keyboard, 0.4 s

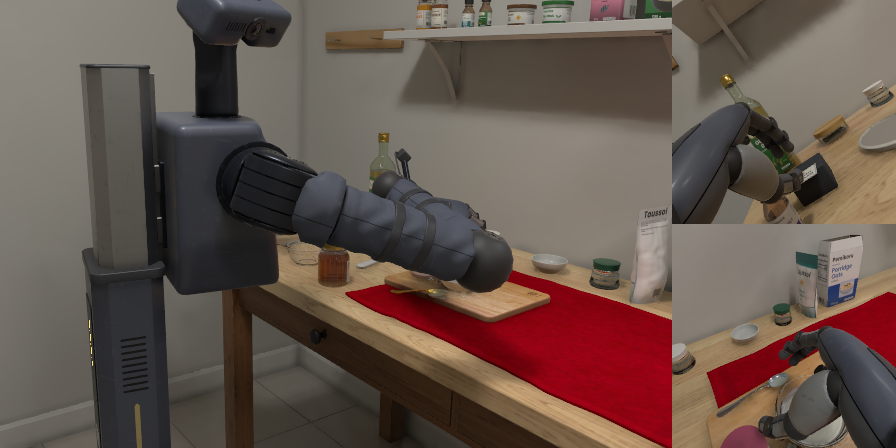R 260 338 1357, 25 70 67, 97 -14 -21, 70, tips 15 4 124, 24 89 125, 6 90 125, -10 40 66, -21 39 60. L 13 390 1718, 73 63 29, -58 78 -23, 22, tips 18 -28 124, 21 -65 126, 4 -65 125, -13 -110 121, -27 -97 104. Base. Camera 1230, 0 23 97, 100 -2 0

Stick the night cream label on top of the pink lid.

R> x1 L> d8 f28 w2 little -1 -7 -2
